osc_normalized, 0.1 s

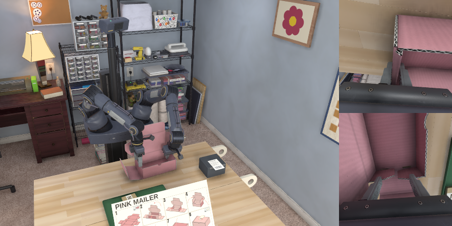R 549 -24 82, 0 0 -100, 100 0 0, 63. L 518 183 37, -47 -1 -88, 2 -100 0, 14. Base. Camera 1902 -429 1120, -81 36 -46, 40 92 1

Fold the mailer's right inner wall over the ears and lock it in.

[0.000, 0.000, 0.000, 0.000, 0.000, 0.000, -0.15, 0.000, 0.000, 0.000, 0.000, 0.000, 0.000, 0.85, 0.000, 0.000, 0.000]
